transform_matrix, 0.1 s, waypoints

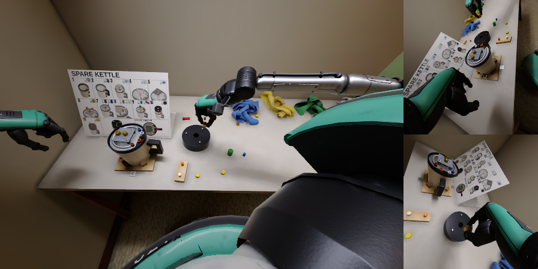R 396 -259 181, 0 0 -100, 92 40 0, 5, tips 15 31 124, 16 58 126, 7 45 63, -10 43 56, -22 42 51. L 545 202 198, 1 0 -100, -16 99 0, 22, tips 15 -21 124, 15 -73 125, 6 -43 74, -10 -40 66, -21 -39 60. Base. Head -32 48. Camera 91 -42 568, 52 -35 -77, -53 -85 3
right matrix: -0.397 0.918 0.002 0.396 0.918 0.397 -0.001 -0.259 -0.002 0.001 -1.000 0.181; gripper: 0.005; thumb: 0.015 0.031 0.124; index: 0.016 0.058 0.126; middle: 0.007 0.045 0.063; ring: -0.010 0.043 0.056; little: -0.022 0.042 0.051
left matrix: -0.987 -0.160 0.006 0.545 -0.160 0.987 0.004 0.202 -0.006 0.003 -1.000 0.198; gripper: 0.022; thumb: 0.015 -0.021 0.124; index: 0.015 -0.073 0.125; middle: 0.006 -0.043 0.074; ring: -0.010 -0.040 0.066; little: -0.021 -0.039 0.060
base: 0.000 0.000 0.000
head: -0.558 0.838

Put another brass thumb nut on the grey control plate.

right matrix: -0.576 0.817 0.000 0.467 0.817 0.576 -0.001 -0.126 -0.001 -0.001 -1.000 0.201; gripper: 0.000; thumb: 0.016 0.042 0.121; index: 0.017 0.047 0.122; middle: 0.006 0.044 0.063; little: -0.021 0.042 0.051
left matrix: -0.987 -0.160 0.006 0.544 -0.160 0.987 0.003 0.202 -0.006 0.002 -1.000 0.198; index: 0.015 -0.071 0.126; ring: -0.010 -0.040 0.065; little: -0.022 -0.040 0.059
head: -0.549 0.836
